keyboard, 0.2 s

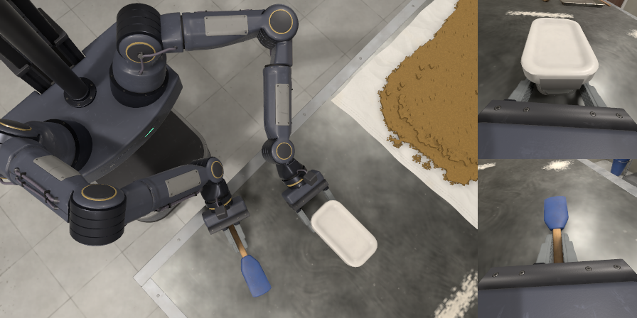R -6 1030 11, 37 49 -79, -90 0 -43, 15. L 219 1027 83, 57 39 -72, -79 1 -62, 76. Camera 1045, -1 97 23, 100 1 0

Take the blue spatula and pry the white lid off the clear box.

R> r2 s1 x15 L> x10
